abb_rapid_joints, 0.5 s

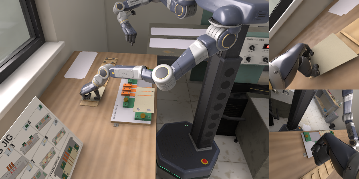R joints 67 94 -101 84 131 -89 -108, 390 -300 997, 0 0 -100, -50 87 0, 0, tips 21 44 81, 18 48 125, 6 44 75, -9 40 67, -23 39 60. L joints 8 61 -74 42 46 -44 22, 678 44 830, -1 0 -100, -95 30 1, 22, tips 16 -20 106, 17 -72 108, 6 -44 74, -10 -40 66, -21 -39 60. Torso joints 619. Base. Camera 589 978 1578, -14 -79 -60, -99 17 1
T_ROB_R: MoveAbsJ [66.8,93.9,-101.4,84.0,131.1,-89.1,-107.5], vmax, fine, tool0;
T_ROB_R: g_MoveTo 0.0;
T_ROB_R: Set_thumb [20.8,44.3,80.5];
T_ROB_R: Set_index [17.5,47.8,124.6];
T_ROB_R: Set_middle [5.9,43.6,74.8];
T_ROB_R: Set_ring [-9.5,39.7,66.6];
T_ROB_R: Set_little [-22.6,39.1,59.6];
T_ROB_L: MoveAbsJ [8.5,60.9,-74.0,42.2,45.7,-43.5,21.9], vmax, fine, tool0;
T_ROB_L: g_MoveTo 22.3;
T_ROB_L: Set_thumb [16.2,-20.3,106.3];
T_ROB_L: Set_index [17.0,-71.7,107.9];
T_ROB_L: Set_middle [6.3,-43.6,74.1];
T_ROB_L: Set_ring [-9.8,-40.0,66.1];
T_ROB_L: Set_little [-21.0,-38.7,59.8];
Set_torso [618.9];
Set_base [0.0,0.0,0.0];

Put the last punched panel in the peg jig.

T_ROB_R: MoveAbsJ [66.7,94.0,-101.3,83.9,131.1,-89.1,-107.5], vmax, fine, tool0;
T_ROB_R: Set_thumb [21.4,44.8,80.5];
T_ROB_R: Set_index [17.1,47.9,124.8];
T_ROB_R: Set_middle [5.8,43.5,75.1];
T_ROB_R: Set_ring [-9.5,39.7,66.5];
T_ROB_R: Set_little [-22.6,39.1,59.5];
T_ROB_L: MoveAbsJ [8.5,60.6,-74.1,42.1,45.4,-43.2,22.1], vmax, fine, tool0;
T_ROB_L: g_MoveTo 3.8;
T_ROB_L: Set_thumb [16.5,-24.8,105.7];
T_ROB_L: Set_index [17.4,-64.9,106.0];
T_ROB_L: Set_middle [6.3,-43.6,71.1];
T_ROB_L: Set_ring [-9.8,-40.0,63.1];
T_ROB_L: Set_little [-21.0,-38.8,57.2];
